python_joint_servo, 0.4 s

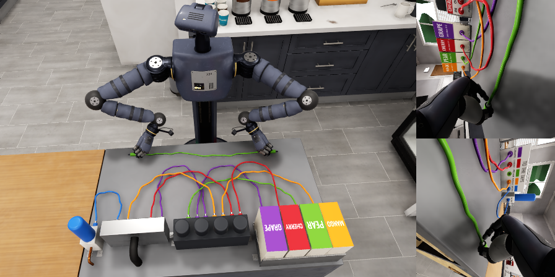R joints 71 66 -127 141 1 -107 77, 327 -371 876, -1 -71 -70, 100 -2 0, 6, tips 15 32 124, 15 62 125, 6 44 74, -10 40 66, -22 39 59. L joints 80 51 -133 138 11 -110 85, 353 324 875, 2 71 -71, -100 4 0, 7, tips 15 -31 124, 16 -62 125, 7 -43 74, -10 -41 65, -22 -40 59. Torso joints 723. Base. Camera 1167 -15 2052, -62 2 -79, 5 100 -2
right.servo_j([1.246, 1.145, -2.214, 2.460, 0.017, -1.871, 1.342])
right.gripper.move(0.006)
right.move_thumb(0.015, 0.032, 0.124)
right.move_index(0.015, 0.062, 0.125)
right.move_middle(0.006, 0.044, 0.074)
right.move_ring(-0.010, 0.040, 0.066)
right.move_little(-0.022, 0.039, 0.059)
left.servo_j([1.394, 0.886, -2.329, 2.413, 0.196, -1.922, 1.488])
left.gripper.move(0.007)
left.move_thumb(0.015, -0.031, 0.124)
left.move_index(0.016, -0.062, 0.125)
left.move_middle(0.007, -0.043, 0.074)
left.move_ring(-0.010, -0.041, 0.065)
left.move_little(-0.022, -0.040, 0.059)
torso.move(0.723)
base.move(0.000, 0.000, 0.000)

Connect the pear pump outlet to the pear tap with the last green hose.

right.servo_j([1.237, 1.143, -2.209, 2.457, 0.011, -1.871, 1.340])
right.gripper.move(0.002)
right.move_thumb(0.015, 0.036, 0.124)
right.move_index(0.016, 0.058, 0.125)
right.move_little(-0.021, 0.039, 0.059)
left.servo_j([1.394, 0.885, -2.328, 2.413, 0.198, -1.921, 1.487])
left.gripper.move(0.004)
left.move_thumb(0.015, -0.035, 0.124)
left.move_index(0.016, -0.060, 0.125)
left.move_middle(0.007, -0.044, 0.074)
left.move_little(-0.021, -0.039, 0.059)
